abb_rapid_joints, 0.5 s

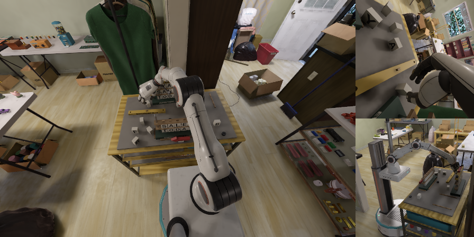R joints -13 54 64 31 70 -157, 754 318 103, 38 19 -91, -44 90 0, 37, tips 21 38 177, 34 96 178, 9 96 178, -14 57 94, -30 55 85. Torso joints 540. Base. Head -6 53. Camera 17 150 798, 60 -7 -80, -11 -99 0
MoveAbsJ [-13.2,53.9,63.8,30.9,70.2,-156.6], vmax, fine, tool0;
g_MoveTo 36.9;
Set_thumb [21.1,37.5,176.6];
Set_index [33.9,95.6,178.0];
Set_middle [8.6,95.7,178.2];
Set_ring [-14.2,57.0,93.7];
Set_little [-30.4,55.5,84.5];
Set_torso [539.6];
Set_base [0.0,0.0,0.0];
Set_head [-6.2,53.0];

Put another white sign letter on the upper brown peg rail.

MoveAbsJ [-13.5,57.1,60.9,31.4,69.5,-156.4], vmax, fine, tool0;
g_MoveTo 37.3;
Set_thumb [20.9,37.6,176.7];
Set_index [34.0,95.8,178.0];
Set_middle [8.6,95.9,178.2];
Set_ring [-14.1,57.2,93.8];
Set_little [-30.0,55.7,84.7];
Set_base [0.0,0.2,0.0];
